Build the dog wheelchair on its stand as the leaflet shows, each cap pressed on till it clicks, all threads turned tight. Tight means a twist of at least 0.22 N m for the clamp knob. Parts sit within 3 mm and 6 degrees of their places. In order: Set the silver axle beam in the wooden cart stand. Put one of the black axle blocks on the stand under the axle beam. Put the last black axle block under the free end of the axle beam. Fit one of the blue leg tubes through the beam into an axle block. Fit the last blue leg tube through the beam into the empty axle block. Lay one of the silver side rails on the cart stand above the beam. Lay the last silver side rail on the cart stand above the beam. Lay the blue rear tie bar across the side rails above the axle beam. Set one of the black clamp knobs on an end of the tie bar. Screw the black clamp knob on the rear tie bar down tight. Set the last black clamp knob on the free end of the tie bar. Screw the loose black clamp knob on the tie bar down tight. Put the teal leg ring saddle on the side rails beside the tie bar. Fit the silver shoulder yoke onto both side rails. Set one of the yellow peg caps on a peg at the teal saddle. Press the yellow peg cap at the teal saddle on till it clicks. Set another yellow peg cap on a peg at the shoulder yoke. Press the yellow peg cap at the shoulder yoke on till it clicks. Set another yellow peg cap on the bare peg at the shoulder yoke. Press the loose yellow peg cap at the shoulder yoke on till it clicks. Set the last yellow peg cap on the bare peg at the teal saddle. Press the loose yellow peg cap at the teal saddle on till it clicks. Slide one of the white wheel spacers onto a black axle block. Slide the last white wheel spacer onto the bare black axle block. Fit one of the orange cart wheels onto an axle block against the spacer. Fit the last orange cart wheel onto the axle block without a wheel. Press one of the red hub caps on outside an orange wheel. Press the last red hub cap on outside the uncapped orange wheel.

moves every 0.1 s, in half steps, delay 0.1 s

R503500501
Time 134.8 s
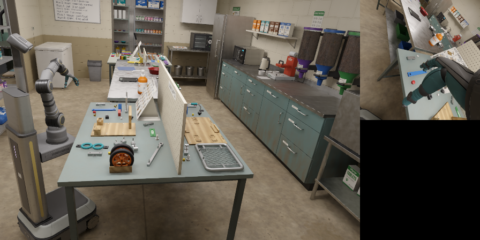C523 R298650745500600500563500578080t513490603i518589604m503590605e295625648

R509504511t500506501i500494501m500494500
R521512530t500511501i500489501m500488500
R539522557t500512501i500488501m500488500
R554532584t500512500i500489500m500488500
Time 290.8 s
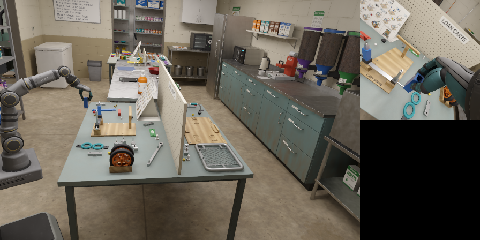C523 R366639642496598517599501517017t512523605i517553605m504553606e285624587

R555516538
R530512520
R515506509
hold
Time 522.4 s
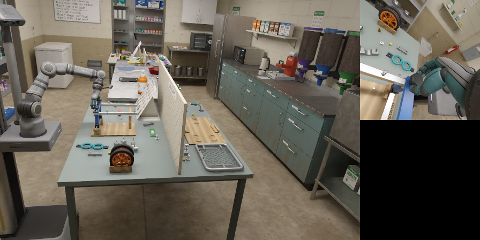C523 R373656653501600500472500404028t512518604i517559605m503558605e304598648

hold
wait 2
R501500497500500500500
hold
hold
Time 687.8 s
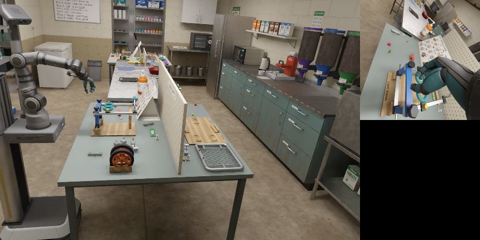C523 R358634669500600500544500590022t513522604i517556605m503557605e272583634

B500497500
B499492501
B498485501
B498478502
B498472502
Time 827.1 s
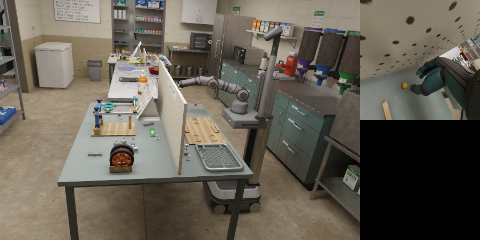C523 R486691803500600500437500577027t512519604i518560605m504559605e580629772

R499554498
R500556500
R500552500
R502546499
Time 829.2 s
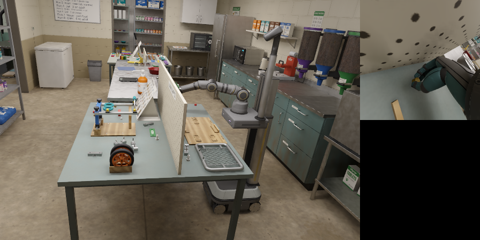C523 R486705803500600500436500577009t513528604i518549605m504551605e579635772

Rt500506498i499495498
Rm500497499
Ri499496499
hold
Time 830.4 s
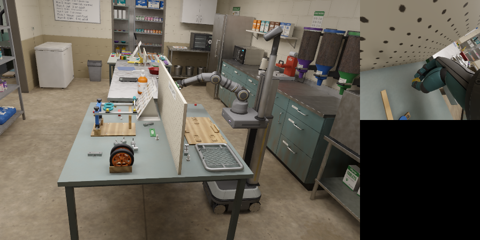C523 R493687802500600500434500575009t513528604i518549605m503551605e584618770

R588410425499456498500t501509497m500496498
R592418414499452498500
R595420411499450498500t501510497
R594420409499448498500i499494498
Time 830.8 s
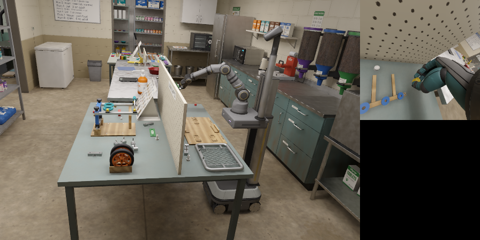C523 R507672791499600500418499558008t513528604i518548605m503551605e600598767

R595420411499448498500
R594420409499448498500
R593422412501448497500
R593422412501448497500
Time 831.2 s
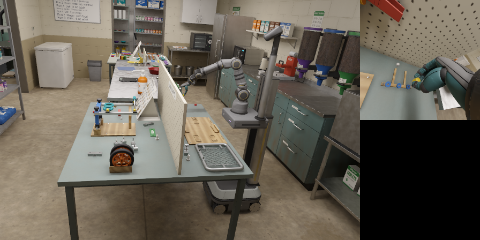C523 R523659776499600500405499532008t513529604i518548605m503551605e620586768

R593422412501448497500
R592420410499448498500
R592420410499448498500
R588424414499452498500
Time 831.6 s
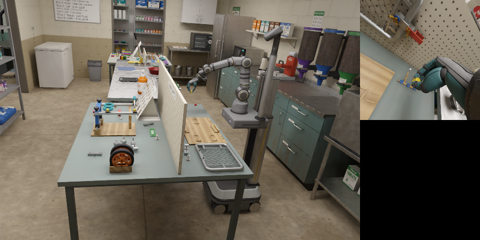C523 R539646762500600501400500504008t513529604i517548605m503551605e639582767

R580430421499456498500
R563444437497464499500
R546458455497472499500
R526476474
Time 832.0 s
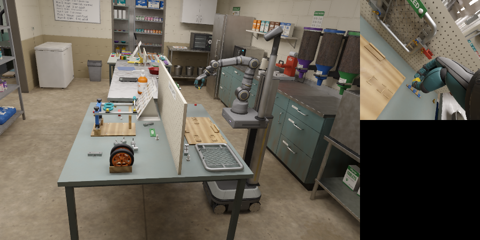C523 R552635749499600500402499478008t513529604i517548605m503551605e655582768

Rt500505499i500496499m501497499
hold
Rt500506499
hold
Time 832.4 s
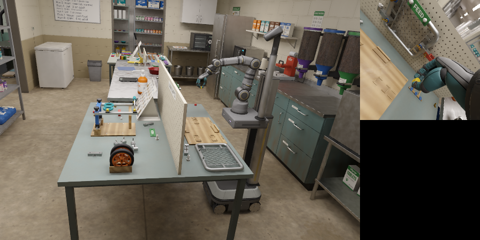C523 R554633747500600500403500475009t512527604i518548605m504551605e656583768

hold
hold
hold
B499502499
B498505498
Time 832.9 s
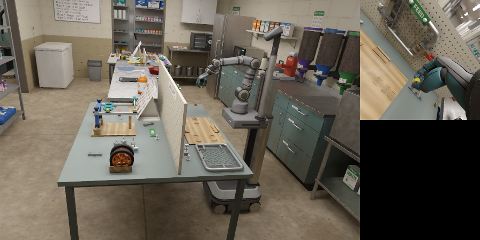C523 R554633747500600500403500475009t512528605i518548605m504551605e656583768

B496509496
B495514495
B493518493
B491521491
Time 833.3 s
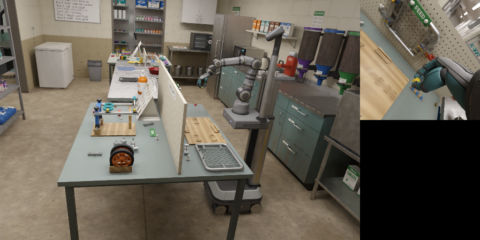C523 R556633744500600500403500476009t512528605i518548605m504551605e658583765

B489525490
B488529489
B487533487
B486536485
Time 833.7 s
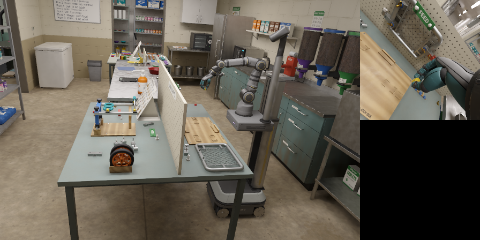C523 R562633736500600500402500480009t512528605i518548605m504551605e665583752

B485539484
B483542483
B481546481
B480549480
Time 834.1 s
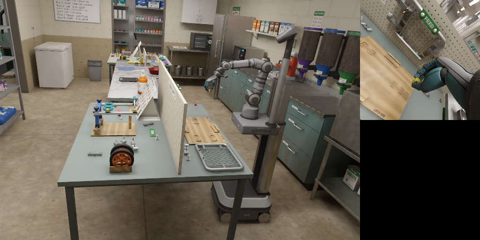C523 R569633727500600500401500484009t512528605i518548605m504551605e672583741

B480552479
B479555478
B477558477
B476560476
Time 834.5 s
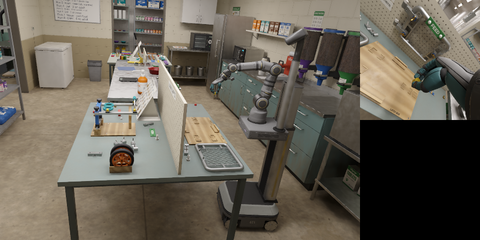C523 R578633712500600500400500490009t512528605i518548605m504551605e681583720

B476562475
B475564474
B474566473
B473568473
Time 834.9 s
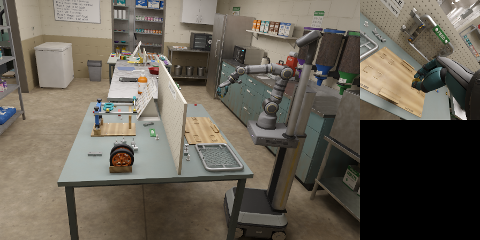C523 R589633693500600500400500498009t512528605i518548605m504551605e692583694

B473570472
Rt501507498 B473571471
B473572471
B472573471
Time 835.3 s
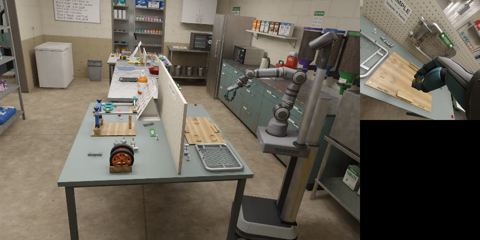C523 R599633669500600500400500507009t513528604i518548605m504551605e703583657

B472573471
B471573470
B471574470
B471574470
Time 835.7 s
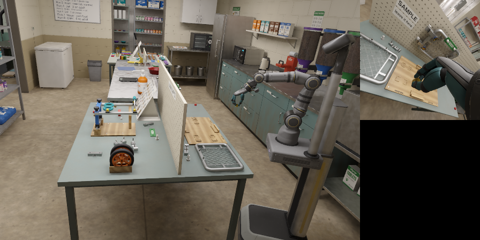C523 R607633646500600500401500516009t513528604i518548605m504551605e709583625

B472573471
B472573471
B472572471
B473572471
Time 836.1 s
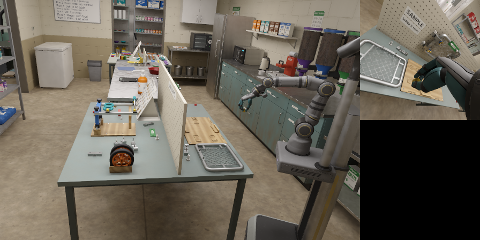C523 R613633622500600500403500524009t513528604i518548605m504551605e713583592

B473570472
B473569472
B474567473
B475566474
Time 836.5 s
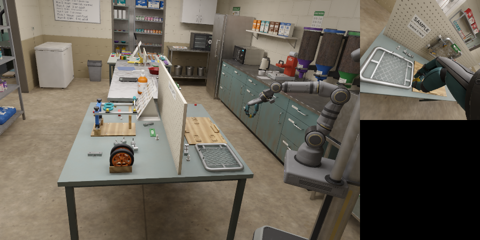C523 R617633599500600500405500532009t513528604i518548605m504551605e714583562

B475563475
B476561475
B477559476
B477557479
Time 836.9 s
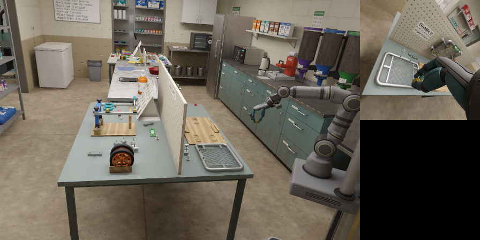C523 R620632582499600500408499538009t513528604i518548605m504551605e713583541

R470510486 B477555479
B480552479
B481548480
B482544481
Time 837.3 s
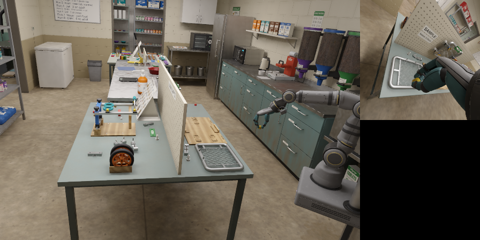C523 R618633563500600500410500543009t513528604i518548605m504551605e708582517

B484541483
B485538485
B486534486
B488531487
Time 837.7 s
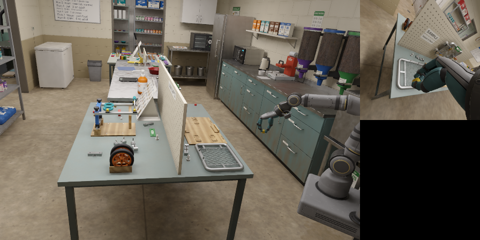C523 R619633548499600500412500548009t513528604i518548605m504551605e705582495

B490528489
B491524490
B492519492
B493515494
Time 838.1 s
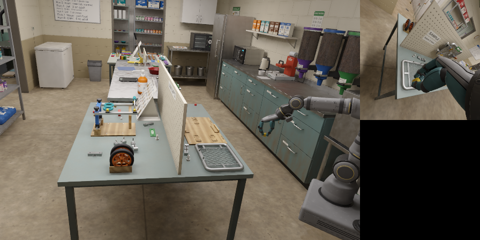C523 R617633541499600500414500551009t513528604i518548605m504551605e702582487

B495512495
B497508496
hold
B500501500
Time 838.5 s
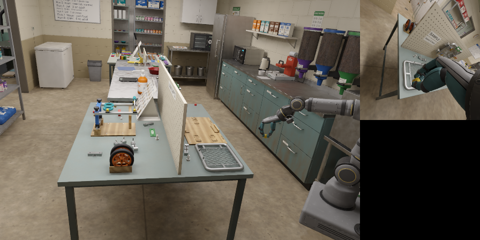C523 R617633537500600500414500552009t513528604i518548605m504551605e701582481

B501502500
B504506499
B506509499
B509512499
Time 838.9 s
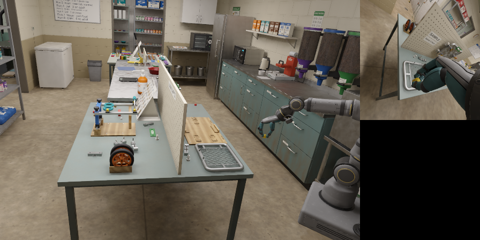C523 R615633537499600500414500552009t513528604i518548605m504551605e700582480

B510514498
R508498503500500500500 B513517497
R510496502 B515521497
B518524497
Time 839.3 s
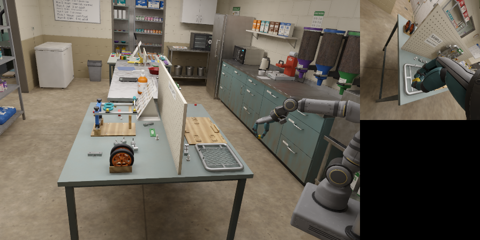C523 R607633535500600500415500552009t513528604i518548605m504551605e693583476

R497500499 B520527496
B522529496
B523532496
B525534495
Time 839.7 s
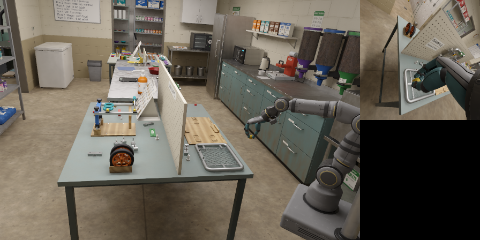C523 R593633531500600500415500553009t513528604i518548605m504551605e679583472

B527537495
B529539495
B530541494
B532543493
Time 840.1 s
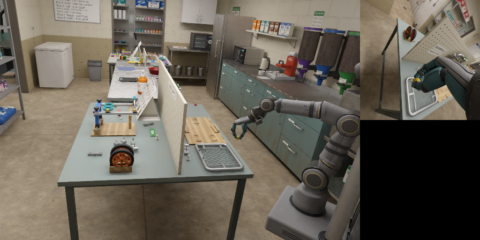C523 R575633527500600500416500555009t513528604i518548605m504551605e659583466

B534545493
B535547494
B536550493
B538552493
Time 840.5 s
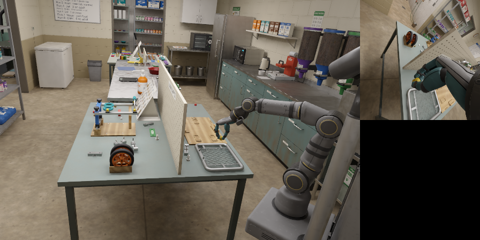C523 R555633523500600500417500556009t513528604i518548605m504551605e642583462

B540553493
B541554492
B541556492
B542557492
